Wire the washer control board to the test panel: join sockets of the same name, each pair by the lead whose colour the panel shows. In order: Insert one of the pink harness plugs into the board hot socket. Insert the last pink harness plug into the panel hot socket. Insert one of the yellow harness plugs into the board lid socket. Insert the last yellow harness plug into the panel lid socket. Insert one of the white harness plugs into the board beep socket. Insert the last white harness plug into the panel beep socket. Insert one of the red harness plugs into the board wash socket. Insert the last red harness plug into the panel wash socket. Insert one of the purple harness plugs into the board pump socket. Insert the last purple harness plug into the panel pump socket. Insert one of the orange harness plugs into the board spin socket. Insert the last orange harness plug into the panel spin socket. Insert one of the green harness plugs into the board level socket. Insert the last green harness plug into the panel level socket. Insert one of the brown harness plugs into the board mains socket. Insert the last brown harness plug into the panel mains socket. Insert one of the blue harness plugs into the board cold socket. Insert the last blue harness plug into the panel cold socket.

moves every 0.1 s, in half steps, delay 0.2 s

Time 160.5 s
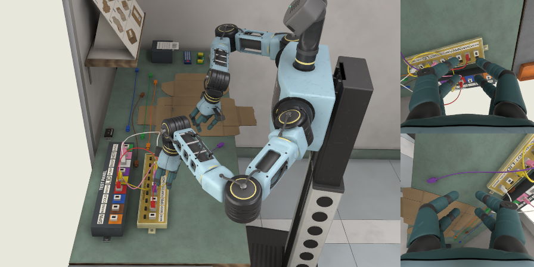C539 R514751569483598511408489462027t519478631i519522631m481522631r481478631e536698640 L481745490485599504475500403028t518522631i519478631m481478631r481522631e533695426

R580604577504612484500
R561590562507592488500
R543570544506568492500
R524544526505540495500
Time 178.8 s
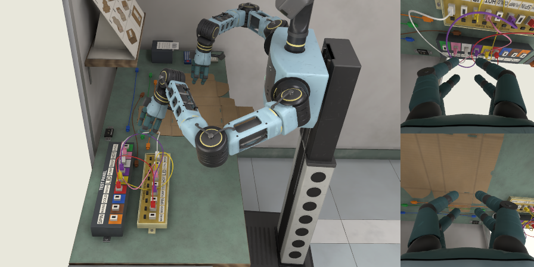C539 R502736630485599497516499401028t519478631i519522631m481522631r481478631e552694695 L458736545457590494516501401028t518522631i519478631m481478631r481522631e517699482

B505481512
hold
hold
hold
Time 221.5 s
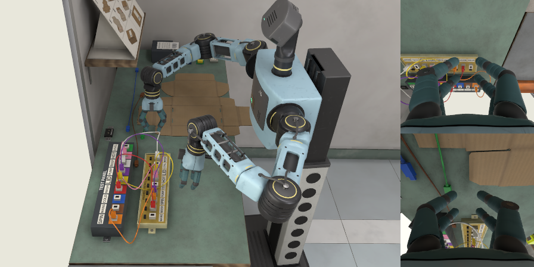C539 R459776595501598479600500502034t519475631i519525631m481525631r481475631e513718661 L499745489484599499503500400028t519522631i519478631m481478631r481521631e557701432

L504502502500500498500
L502502500
hold
R500502500t500506500i500494500m500495500r500505500
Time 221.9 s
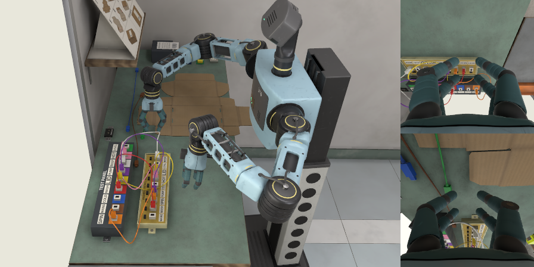C539 R459776595501598479600500502034t519475631i519525631m481525631r481475631e513718661 L500745490485599499503500400028t519522631i519478631m481478631r481521631e557701432

R490506496
R480512494500502500500m500495500r500505500
R466518488502506502500t500507498i500489497m500490497r500511497
R456524485502508502500t500501500i500499500m500499500r500501500
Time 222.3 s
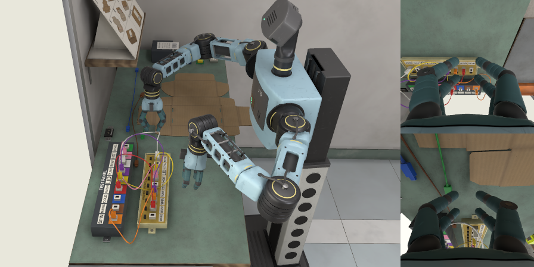C539 R459777595501598479600500502025t519480631i519520631m481521631r481479631e512718660 L500745490485599499503500400028t519522631i519478631m481478631r481521631e557701432

R456526481
R460528481
R472530482
R480532484
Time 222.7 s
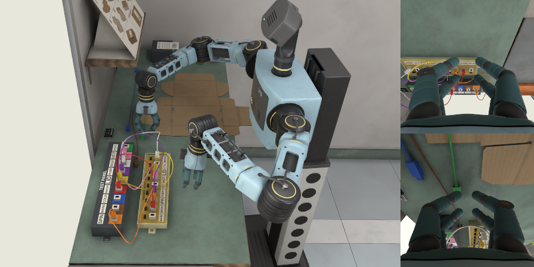C539 R452780592500598480600500499019t519482631i519517631m481518631r481482631e508720654 L500745490485599499503500400028t519522631i519478631m481478631r481521631e557701432

R490528488
R494524492t500506500i500495500m500495500r500505500
R498516496
R500512498t500506500i500494500
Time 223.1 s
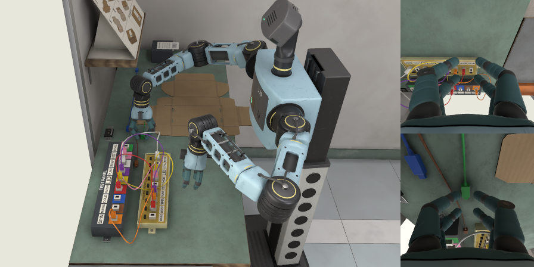C539 R448785590500598480600500499021t519481631i519518631m481519631r481481631e506722651 L500745490485599499503500400028t519522631i519478631m481478631r481521631e557701432

R502506500500502500500i500495500m500495500r500505500
Rt500506497i500491496m500493497r500507497
Rt500516492i500476488m500479489r500521489
R502506500500500500500t500523487i500467479m500471481r500529481
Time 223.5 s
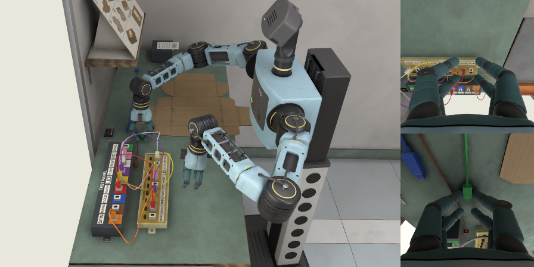C539 R448786589499598480600500498012t519486632i519515632m481513631r481487631e506723650 L500745490485599499503500400028t519522631i519478631m481478631r481521631e557701432

R504498502t500520490i500469482m500478487r500522487
R512490506i500468481m500479487r500521487
R526476514t500521489i500466479m500477486r500523486
R544460523t500516492i500472485m500484491r500516491
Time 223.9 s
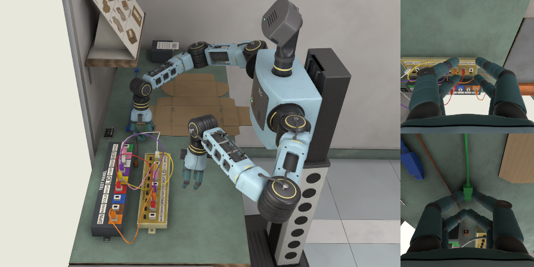C539 R448786589500598480600500498008t519489630i519514631m481505627r481495627e506722651 L500745490485599499503500400028t519522631i519478631m481478631r481521631e557701432

R564444531498504500500t500510497i500481492m500493497r500508497
R575430537496510496500t500511496i500480491m500491496r500509496
R577410543490526488500t500513494i500476488m500488493r500513493
R573390549482546480500t500515493i500475487m500485492r500515492
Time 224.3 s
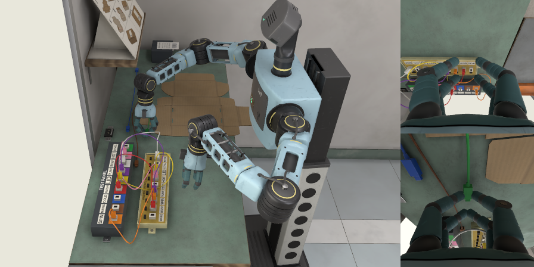C539 R455779593499598480600501497009t519488630i519514631m481506627r481494628e511719659 L500745490485599499503500400028t519522631i519478631m481478631r481521631e557701432

R565366553474568470500t500516492i500474486m500484491r500516491
R557350555467584464500t500517492i500472485m500483490r500517490
R553338549465594455500i500471483m500482489r500518489
R549332539463596449500i500471484m500483490
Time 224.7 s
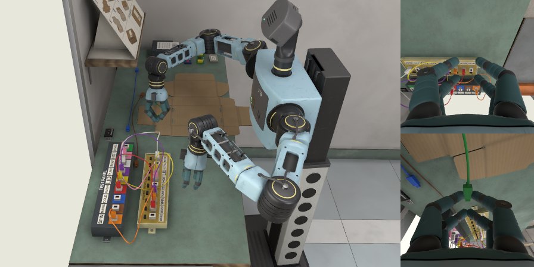C539 R465765599501596472597492477009t519489630i519514631m481505627r481495628e519714668 L500745490485599499503500400028t519522631i519478631m481478631r481521631e557701432

R550328523463594441500i500472484r500517490
R548328507463592435500
R550340487465588429500
R550360467465586425500 L502500502
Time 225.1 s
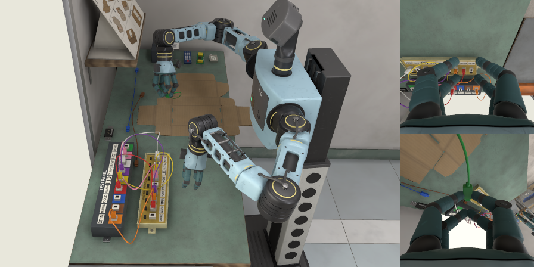C539 R474735605505586450563458434009t519489630i519514631m481505627r481495628e532704677 L500745490485599499503500400028t519522631i519478631m481478631r481521631e557701432

R551404433467582422500e510482504 L502490514500498502500e496496502
R551450399467578418500 L500476532500498506500e474486510
R548494369467572412500e488504498 L495452560500496512500
R544530351467568408500e476518490 L491430588498494516500
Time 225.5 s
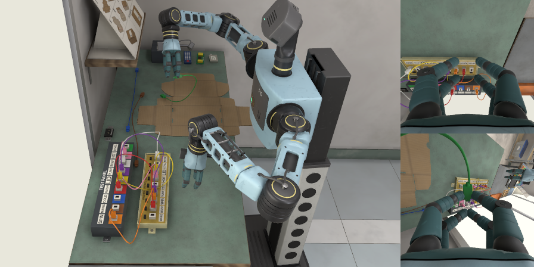C539 R481714599508573432507432427009t519489630i519514631m481505627r481495628e535702679 L500744491485599499503500400028t519522631i519478631m481478631r481521631e555700433

R532560348467564404500e464524483 L488412612498494520500
R522584350469560402500 L488402626498492522500
R512602356469554398500 L490398634500492522500
R506614362471548396500 L490402636500492522500
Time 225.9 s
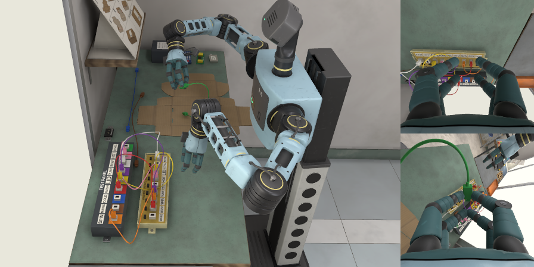C539 R487719575512555418448433447009t519489630i519514631m481505627r481495628e530705676 L498733504477597497506499400028t519522631i519478631m481478631r481521631e541694440

R502620368471542398500 L490418636500492522500e408424613
R502618376475536402500 L490442630500494522500e432414613
R501600398481530420500 L492468610500494518500e455428595
R503576422487522440500 L495490582502496514500e471450574
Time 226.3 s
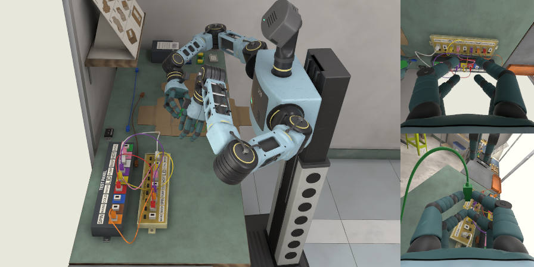C539 R488735554515534407409468474009t519489630i519514631m481505627r481495628e520717668 L495718526466594495511499401028t519522631i519478631m481478631r481521631e525682457

R505548452493514464500 L499500550502498510500e483476544
hold
R502512490498504492500
Rt500511495i500479490m500490495r500510495
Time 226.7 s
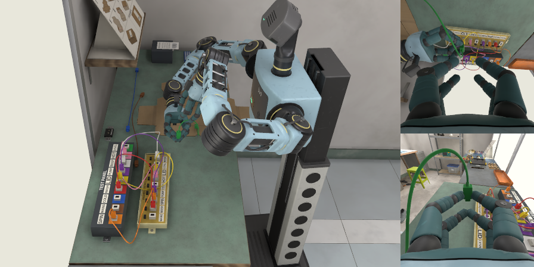C539 R488746542514522403401498485009t519489630i519514631m481505627r481495628e516725662 L494715539459591494513499401028t519522631i519478631m481478631r481521631e521676467

Rt500506498i500486494m500497499r500503499
hold
Rr500504498
Rt500508497
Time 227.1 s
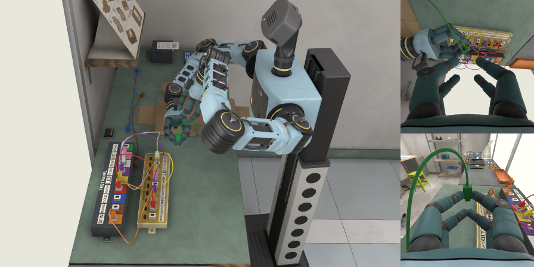C539 R488747541513521403401500487010t519488631i519514631m481506628r481494628e516725662 L494715539458591494513500401028t519522631i519478631m481478631r481521631e521676467

R502502498
R502502496
hold
hold
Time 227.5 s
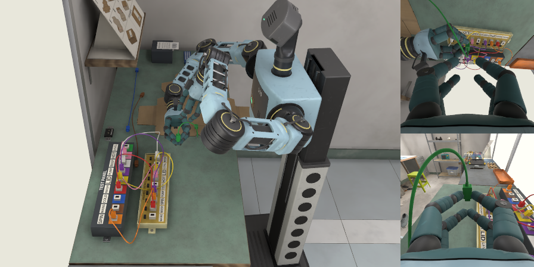C539 R488747541513521403401500487010t519487631i519514631m481506628r481494628e516725661 L494715539458591494513500401028t519522631i519478631m481478631r481521631e521676467

hold
L494518498t500498500i500502500m500502500r500498500
L486540496t500495499i500507499m500506499r500492498
L474568492500498502500t500498500i500502500m500502500r500498500
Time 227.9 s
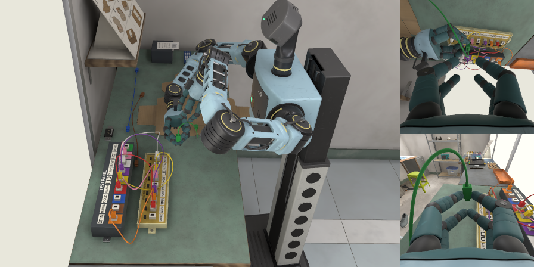C539 R488747541513521403401500487010t519487631i519514631m481506628r481494628e516725661 L494716539458591494513500401027t519521631i519478631m481478631r481521631e521676467

L464588489t500494498i500509498m500509498r500490497
L462594489t500501501i500499501m500499501r500502501
L464588491
L472570494t500503501i500496501
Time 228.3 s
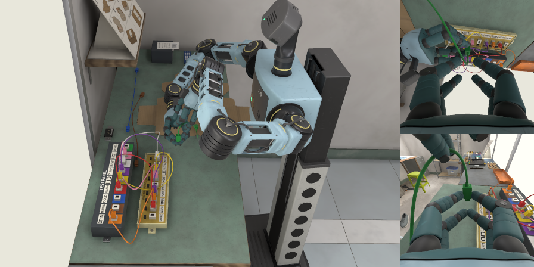C539 R488747541513521403401500487010t519487631i519514631m481506628r481494628e516725661 L489727538458590494514500401016t519517630i519485630m481484630r481514630e519682466

L482548496t500495500i500504500m500504500r500496500
L490530498500500502500m500505500r500495500
Ri500487494m500497498r500503498 Lt500494500m500505500r500495500
Lt500495500i500505500m500505500r500495500
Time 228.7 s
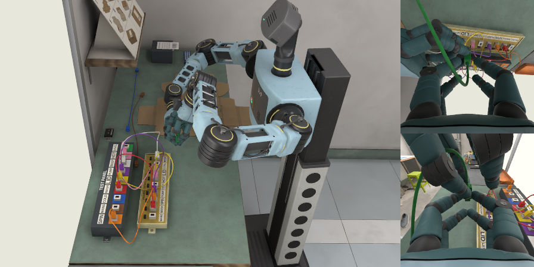C539 R488747541513521403401500487010t519487631i519514631m481506628r481494628e516725661 L484736537457590494514500401015t519515631i519485631m481484631r481515631e518687465

Lt500497499i500504499m500505499r500495499
L502502498t500488494i500517492m500517492r500483492
Rt500506498i500489496 Lt500481490i500528484m500527484r500473484
R502500500t500502500i500496499m500499500r500501500 Lt500481490i500528483m500524485r500476485
